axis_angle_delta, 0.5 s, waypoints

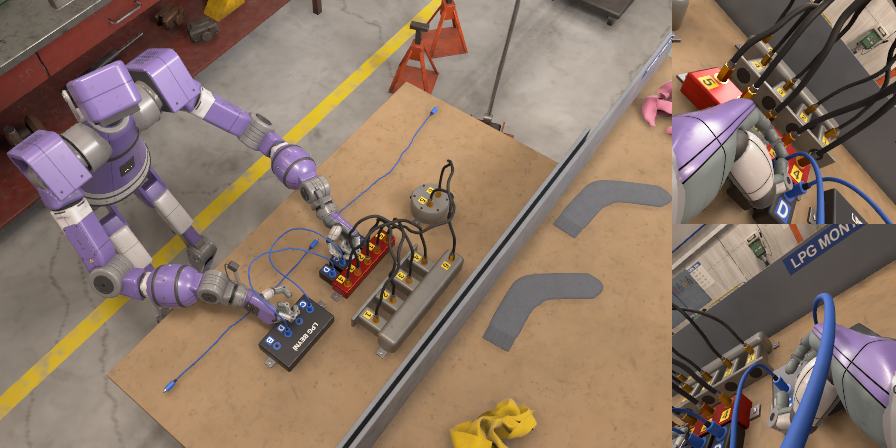R 667 15 74, 37 84 -41, 91 -40 0, 14, tips 17 26 106, 17 68 108, 6 44 74, -10 40 66. L 683 193 65, 49 -82 -29, -79 -56 25, 0, tips 15 -39 106, 19 -52 109, 7 -45 63, -10 -43 55. Base. Camera 1274 -490 1639, -36 41 -84, 77 64 -3

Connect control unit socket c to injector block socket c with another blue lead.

right position: -1.4 -0.3 -0.1; gripper: 1.5; thumb: 0.0 0.0 0.0; index: -0.1 0.1 0.0; middle: 0.0 0.0 0.0; ring: 0.0 0.0 0.0
left position: -0.2 0.6 0.1; rotation: 0.57 -0.82 0.01 11.7; gripper: 1.8; thumb: 0.2 1.4 0.0; index: -0.2 -1.6 -0.1; middle: 0.0 0.2 1.1; ring: 0.0 0.2 1.3
base: 0.0 0.0 0.0
